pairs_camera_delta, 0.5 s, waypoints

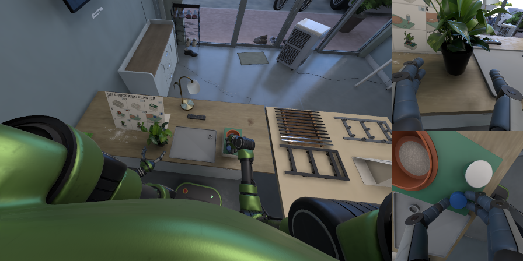R 229 120 907, 0 47 88, 36 82 -44, 26, tips 0 -22 145, 12 21 147, -12 21 147. L -292 145 914, 19 -71 67, 98 17 -9, 125, tips 0 71 146, 12 -70 147, -12 -70 146. Base. Head 11 62. Camera 956, 0 -47 -88

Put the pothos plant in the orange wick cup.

R: position x=+0 y=+0 z=+1 grip=+19 thumb thumb_x=+0 thumb_y=-10 thumb_z=+1 index index_x=+0 index_y=+10 index_z=+0 middle middle_x=+0 middle_y=+10 middle_z=+0 | L: position x=+0 y=+0 z=+0 grip=-1 thumb thumb_x=+0 thumb_y=+0 thumb_z=+1 index index_x=+0 index_y=-1 index_z=+0 middle middle_x=+0 middle_y=+0 middle_z=+0 | base forward=+0 left=+0 turn_left=+0.0
